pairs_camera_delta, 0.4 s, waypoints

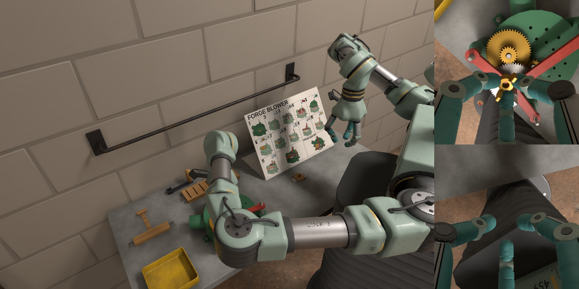R 405 -18 901, 9 80 59, 97 6 -24, 29, tips 0 -23 146, 20 11 146, -20 11 146. L 18 190 910, 4 79 61, -35 -56 75, 13, tips 0 15 147, 14 -8 146, -10 -6 146. Base. Camera 876, -10 -80 -59

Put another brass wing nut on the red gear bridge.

R: position x=+0 y=+0 z=+0 rotation rx=-0.3 ry=+0.0 rz=-0.1 grip=-1 thumb thumb_x=+0 thumb_y=+0 thumb_z=+0 index index_x=+0 index_y=+0 index_z=+0 middle middle_x=+0 middle_y=+0 middle_z=+0 | L: position x=-23 y=+52 z=-26 rotation rx=-0.3 ry=-0.7 rz=+0.2 grip=-13 thumb thumb_x=+0 thumb_y=-6 thumb_z=-3 index index_x=-9 index_y=+5 index_z=-4 middle middle_x=+5 middle_y=+4 middle_z=-3 | base forward=+0 left=+0 turn_left=+0.0
